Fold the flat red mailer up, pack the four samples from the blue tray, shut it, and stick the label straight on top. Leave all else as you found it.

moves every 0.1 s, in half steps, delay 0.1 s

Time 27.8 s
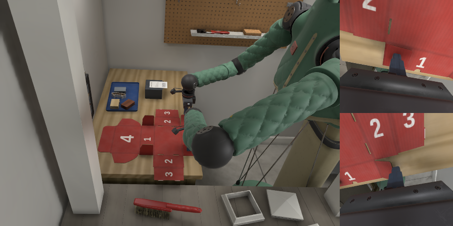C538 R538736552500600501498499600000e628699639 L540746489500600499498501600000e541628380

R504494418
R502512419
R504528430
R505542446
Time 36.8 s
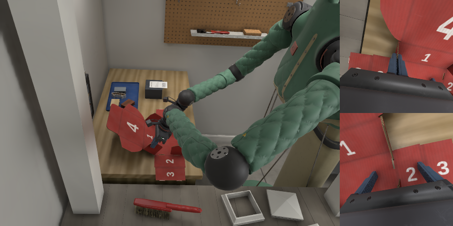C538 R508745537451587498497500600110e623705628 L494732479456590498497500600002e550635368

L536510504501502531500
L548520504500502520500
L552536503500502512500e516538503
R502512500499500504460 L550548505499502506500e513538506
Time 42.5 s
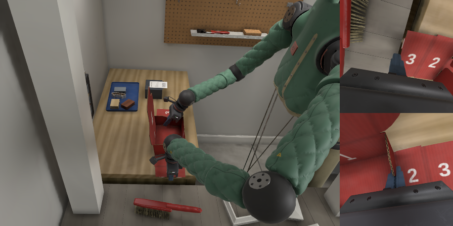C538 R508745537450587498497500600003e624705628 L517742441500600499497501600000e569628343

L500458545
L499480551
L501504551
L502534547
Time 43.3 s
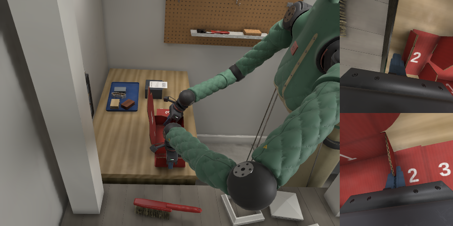C538 R508745537450587499497500600003e624705628 L516743456500600500498500600000e561632352

L502474513
L501452518
L502446525
L500446535e479482517
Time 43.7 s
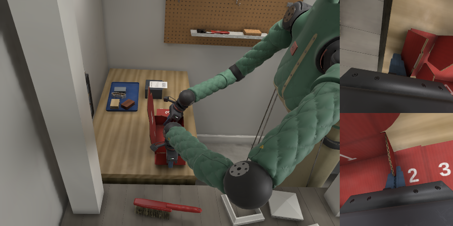C538 R508745537450587499497500600003e624705628 L516741459500600500497500600000e560632354

L501452541500500500528e476486522
L500460536e478490523
L499470526501500504540
L492482521500500520540
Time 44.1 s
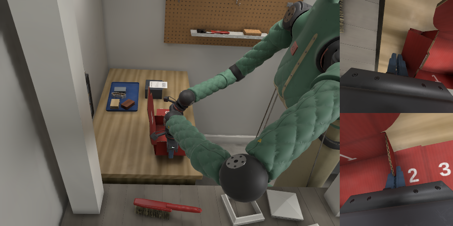C538 R508745537450587499497500600003e624705628 L516731465500600499497501600016e557628356

L486488512499500538522
L480482511499500551500
L477472518498500559500e502512502
L476474534498500560500e490522521
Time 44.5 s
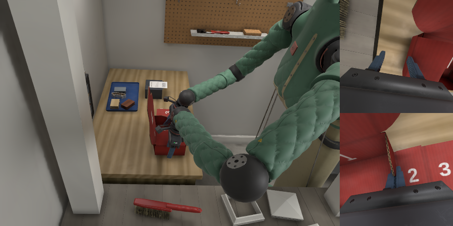C538 R508745537450587499497500600003e624705628 L513727468476597499497500600060e557629355

L477486551499500555500
L486512558500500535500
L494536556502500513493
L499548542e482538548
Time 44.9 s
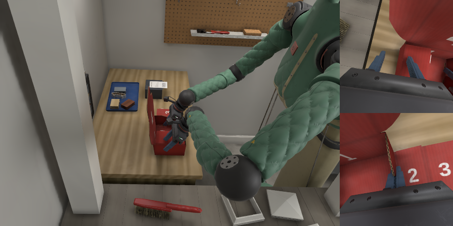C538 R508745537450587499498500600003e624705628 L509725476445583498497500600059e555636361

L501550527500500500482e487530538
L502546513
L502542500498500500486
L501530492
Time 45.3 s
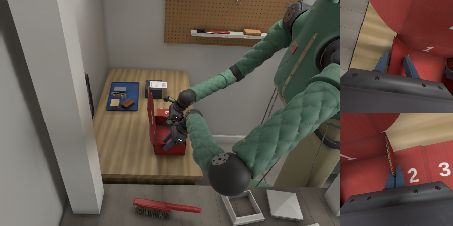C538 R508745537450587499498500600003e624705628 L508735484442582499497499600042e553643369

L502520488500500498490
L503514482500500498490
L503510482500500498490
L501508484498500498490
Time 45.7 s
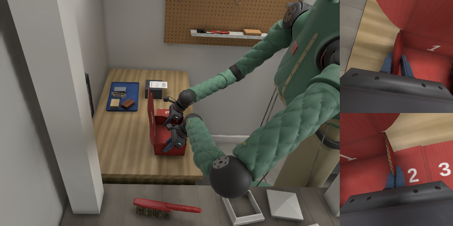C538 R508745537450587499497500600003e624705628 L508739483442582499497499600022e554645368

L500506486498500500490
L500506488498500500491
L502504490496500497492
L501504492e491494507
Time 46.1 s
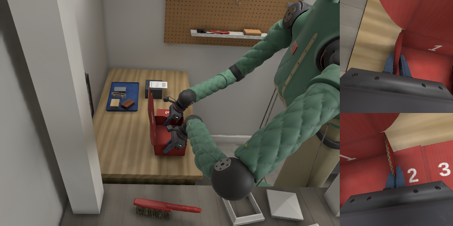C538 R508745537450587498497500600003e624705628 L508740481442581500498498600015e555645367

hold
L501502494498500500500
L501502494498500500496
hold
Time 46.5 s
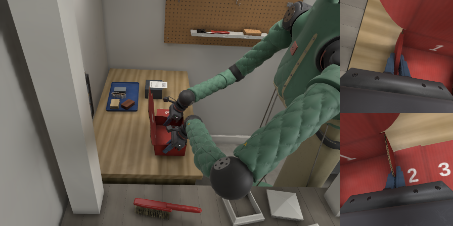C538 R508745537451587498497500600003e623705628 L508740481442582499498499600012e555644367

L501502494498498500504
hold
hold
R500504500499500504507 L501518496498500498507
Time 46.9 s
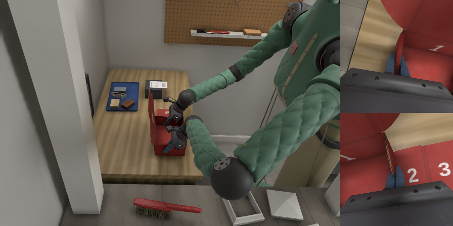C538 R508745537451587498497500600003e623705628 L508740481442582499497499600010e555644367

L501534496
L501542496
R500504500501500504523 L500542498e500518514
L498548498500500502500e499520516
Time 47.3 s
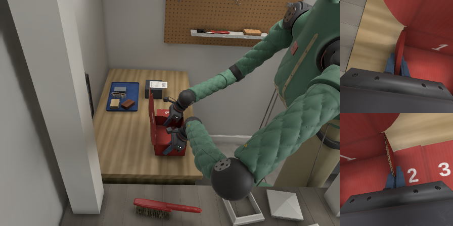C538 R508745537451587498497500600003e623705628 L509743481443582499497500600011e555646368

R502498500 L498552498
R504462503 L496550497
R507420505500500502497e485486518
R500506500500500500500e499502496 L500500500500500500500
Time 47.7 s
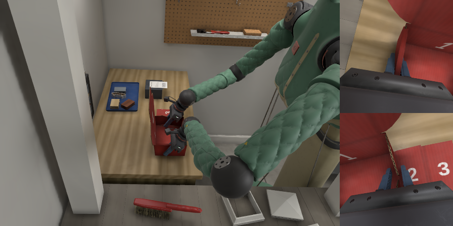C538 R509743537450587499497500600026e623705628 L509745481448585498497500600010e554645369

R496550497500500498497
R502528498500500500497 L496502501499500506507
R504492501
R508496499500500500497 L502504498
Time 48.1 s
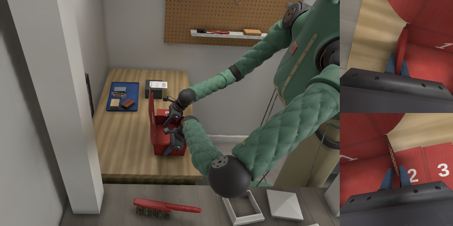C538 R508744537451587499497500600020e623705628 L509744481450587498497500600009e554644368

R504496501500500500500
R500498500500500500497 L502500498
hold
R500498498500500500497 L500500498
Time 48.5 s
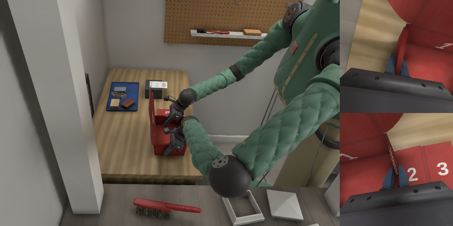C538 R509744537450587499497500600014e624705628 L509744481449586498497500600009e554644368

hold
R502498500500500500497
hold
R502500500500500502497
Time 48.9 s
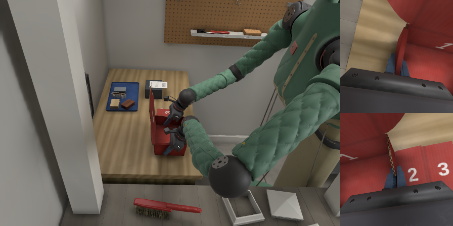C538 R509744537451587498497500600006e624705628 L509744481449586498497500600009e554644368

hold
R502500498500500500500
R502500498500500500523
L498504498501500508500
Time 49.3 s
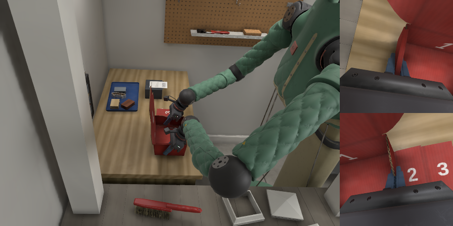C538 R508744537451587499497500600003e624705628 L509744481449586498497500600009e554644368

L494508497499502518500
R504472499 L492516497500502520500
R508432501500500500497 L494524497499502516500
R510410512501500496500 L497532495
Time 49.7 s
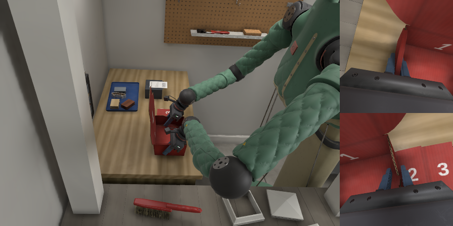C538 R509742537450587499497500600026e623705628 L508744481446584499498500600009e555645368

R510414526500500490497e470474523 L497540495
R509444552500500478497 L497542495
R506484580502500466500
R505506596501502458497 L497540495
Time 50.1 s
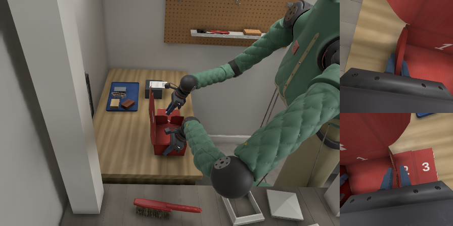C538 R511726543457590499497500600020e619699633 L509744481446584499498500600009e554645369

R505510598502502454500
R507516599502502456497
R508526593500502464500
R505542586501502474497
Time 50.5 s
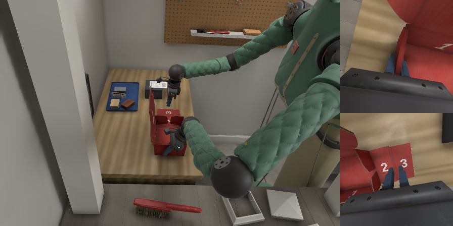C538 R513728563488599500498500600014e616692641 L509744481447585499498500600009e554645369

R501558573
R501550551500500498497
R502522521 L495538495
R502502502502500500497
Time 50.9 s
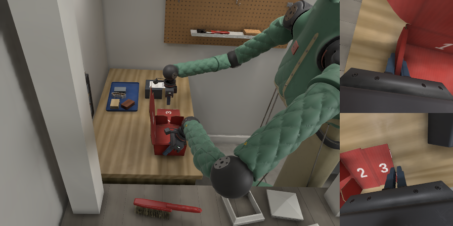C538 R513739579500600500499500600006e620690646 L509744481447585499498500600009e554645369

hold
hold
hold
R500498500
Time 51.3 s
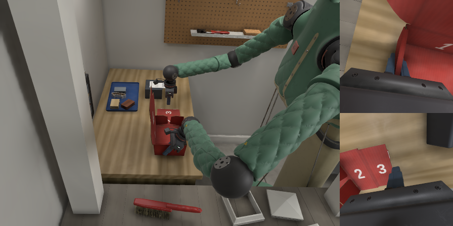C538 R513740580500600500499500600000e620690646 L509744481447585499498500600009e554646369

hold
hold
L495540495
L495542495
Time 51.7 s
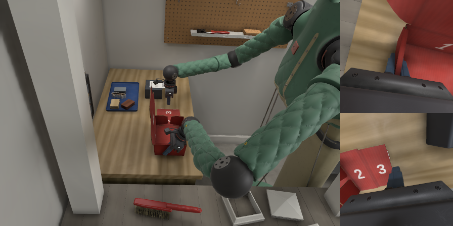C538 R513740580500600500499500600000e620690646 L509744481447585499498500600009e554646369

L495546495
hold
L495546495
hold
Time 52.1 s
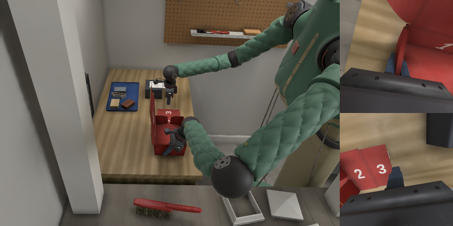C538 R513740580500600500499500600000e620690646 L509745481447585499498500600010e554646369

hold
hold
hold
L495548495
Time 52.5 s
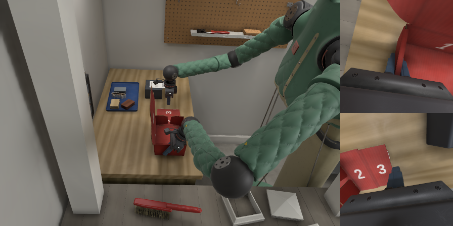C538 R513740580500600500499500600000e620690646 L509745481448585499498500600010e554646369

Le508532514
L500498498500500500500
hold
L498500500
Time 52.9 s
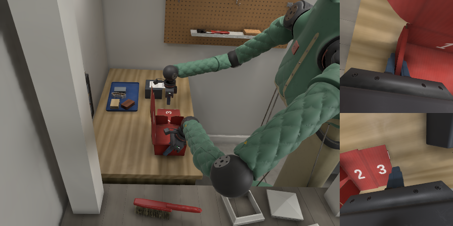C538 R513740580500600500499500600000e620690646 L509745481450587499498500600010e554645369

hold
hold
R502518500 L505502497499500504505
R496538501
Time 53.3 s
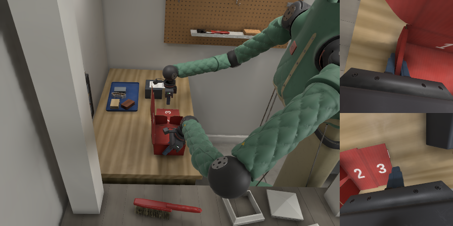C538 R513740580500600500499500600000e621690647 L508744481449586499498500600009e554645368

R496542499
R499532496
R502516488
R503502482
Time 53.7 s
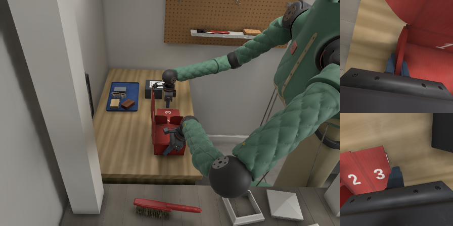C538 R512747580500600500499500600000e621691645 L509744481450587499498500600009e554645369

R503488484
R502470488
R501454484 L500502498501500504500
R501448474
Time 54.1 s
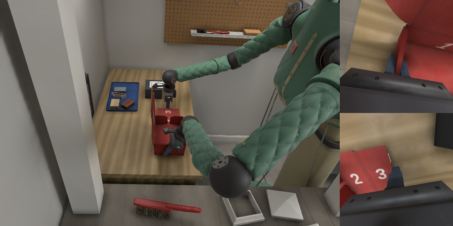C538 R512745578500600501499499600000e620692644 L509744481450586498498501600009e554645369

R503450462
R504458454
R503480450
R503506448
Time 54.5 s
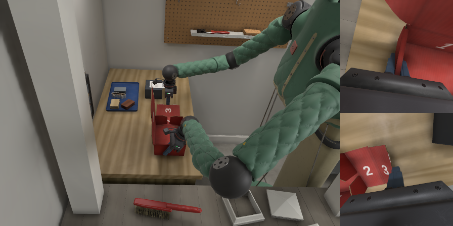C538 R512735573500600501499499600000e616691643 L509744481450586498497501600009e555645368

R503538450
R500552464
R503552474
R504552478
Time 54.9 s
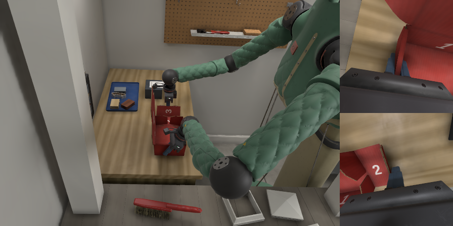C538 R512739564500600500499500600000e615695637 L509744481450586499498500600009e554645368

R500510486
R502476490
R501452484
R502444476
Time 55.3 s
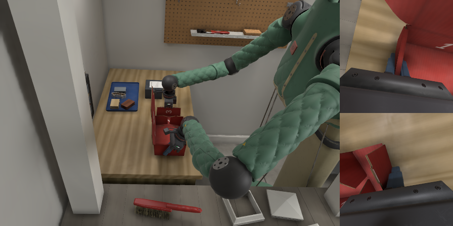C538 R512745561500600500499500600000e615697634 L509744481450586499498500600009e555645368

R502446466
R501454458498500500528
R503462462
R501470472499500504540
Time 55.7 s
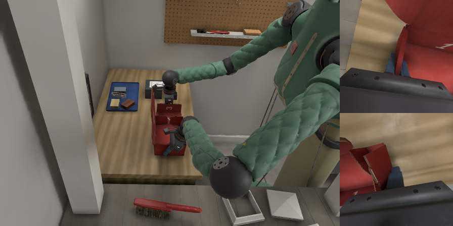C538 R512733555500600501499499600000e610696632 L509744481449586498498501600009e555645368

R493476483499500520540
R486484485497500538540
R480486486499500553522
R473482481500500561500
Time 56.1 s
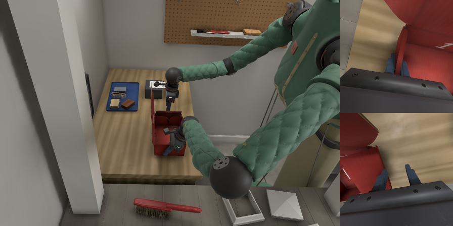C538 R512727551491600500499500600049e612696632 L509744481450586498497501600009e554645369

R473484467500500559500
R478490451501502555500e531522487
R488512443500502536500
R496536444499500516493
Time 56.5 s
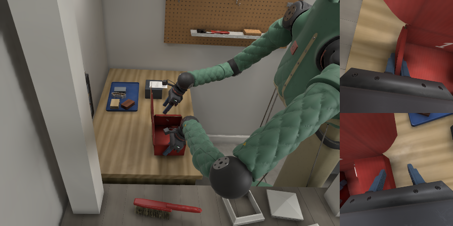C538 R506724544449586500499500600059e620699634 L509744481450586498497500600009e554645368

R499546457
R503548474502500502485
R502546488
R502544500500500500485
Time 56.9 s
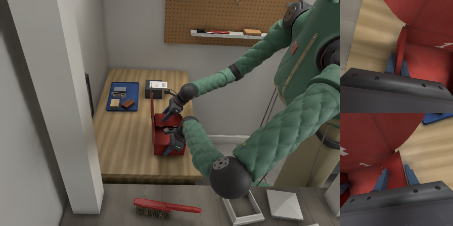C538 R505732535442582499499500600043e622705627 L509744481449586498497500600009e554645369

R501526506
R503518509500500500490
R502510514500502500486
R501508516502502500490
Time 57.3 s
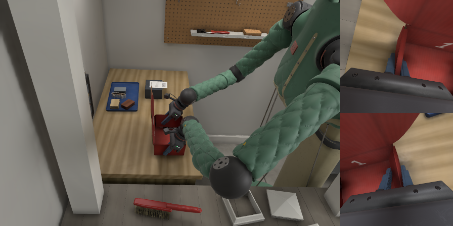C538 R505739535442582499498501600024e624705627 L509744481449586498497500600009e554645368

R502504513502502500491
R500504510502502500492e491496505
Re490496500
hold
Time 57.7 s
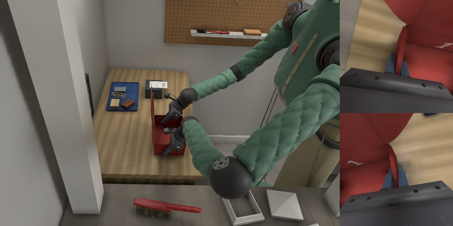C538 R505740537442582498498501600011e625705628 L509744481449586499498500600009e554645368

hold
hold
hold
hold
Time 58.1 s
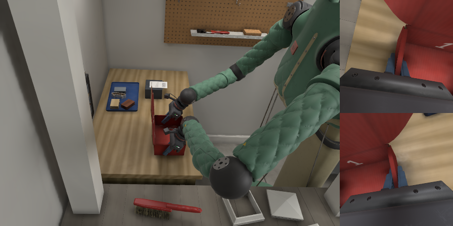C538 R505740537442582498498501600010e625704629 L509744481449586499498500600009e554645368

hold
R501518504 L500502500499502504507
R501534504
R501538504
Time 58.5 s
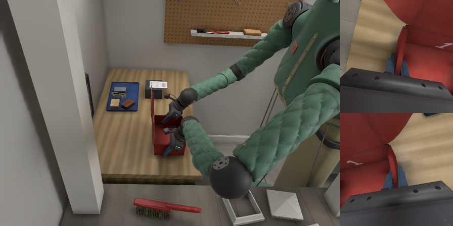C538 R505741537442581498498501600010e625705628 L509744481449586499498500600009e554645369

R501538504
R501542504502502500500
R499544504
hold
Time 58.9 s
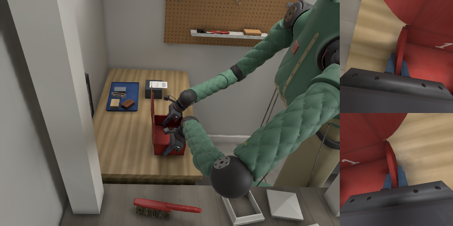C538 R506743537444583499498501600010e625705627 L509744481449586499498500600009e554645369

R497542504
hold
R495542503
hold
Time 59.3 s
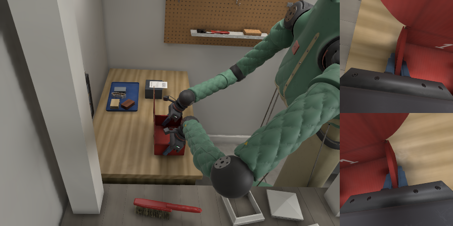C538 R506744537446584499498500600010e624705627 L509744481449586499498500600010e554645369

R495544503
hold
R495546503
hold
R500500500500500500500 L500498500500500500500
hold
L500498500
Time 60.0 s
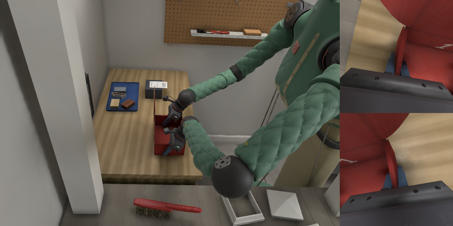C538 R507744537450587499498500600010e623705627 L509744481449586499498500600010e554645369

hold
hold
L502506500500500510500
L498514500501498518500
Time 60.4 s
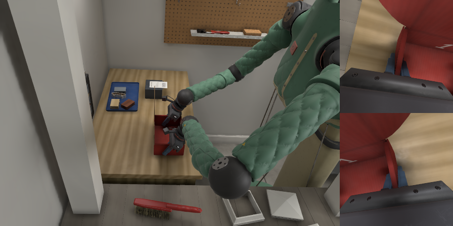C538 R506744537450586499497500600010e623705627 L508744481449586498497500600010e554645369

L498522498
R500500500 L500530498500498512500
L500538498
L501542496
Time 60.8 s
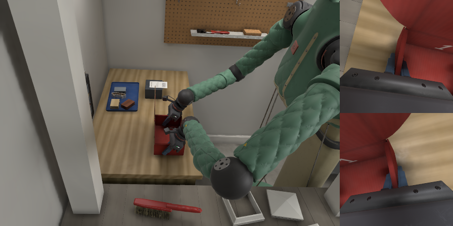C538 R506744538449586499498500600010e623705627 L508744481447585498497500600010e555646369

L501542496500498514500
Le505530515
L501540496
hold
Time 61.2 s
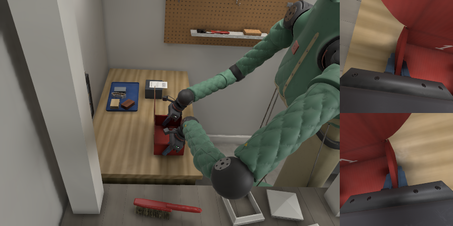C538 R506744538449586499498500600010e623705627 L508745481448585499497500600010e555646369

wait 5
L501536496
L501516496
L501498496
L501494496
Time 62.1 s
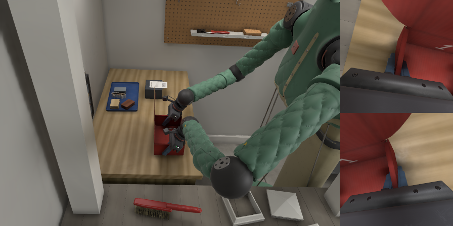C538 R506744538449586499498500600010e623705627 L508745481448586499497500600010e555646369

L502498498
hold
hold
R494490501500500514517 L502496498499500506516e495498505
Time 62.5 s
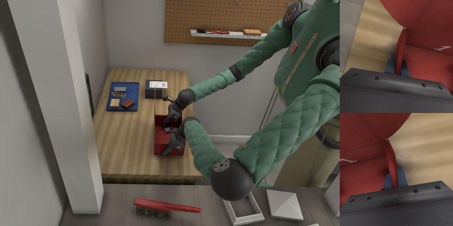C538 R506744537449586499498500600010e624705627 L508744481444583498496500600009e556647368

R492476501499498520500 L504484501499502504500
R504444501501498508500 L516450501501502494500
R524414502502500490540 L531412499501502484540e491450480
R535398510501500482540 L534394494500500480540e490436474
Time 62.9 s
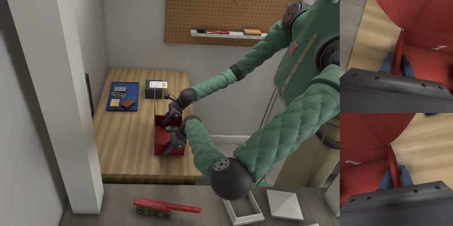C538 R506739537443582498496500600027e624704629 L509739481445584499497500600025e555644367

R534410526500500480538 L534400480499500484540e500440467
R520442560500500486500 L525418450501500496534e522446445
R503476590 L512438421500500510500e546456425
R494492606 L505444401499500518500e562460413
